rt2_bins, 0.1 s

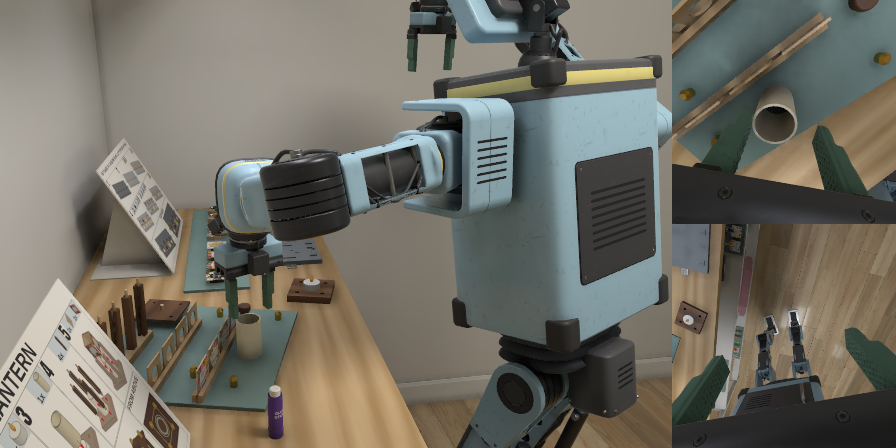R 416 -113 491, 0 0 -100, 0 -100 0, 110. L 230 498 100, 1 -1 -100, -1 -100 1, 57. Base. Camera -634 963 578, 76 -57 -31, -60 -80 1

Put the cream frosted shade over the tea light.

0 128 128 128 128 128 128 0 128 128 128 129 128 130 122 128 128 128
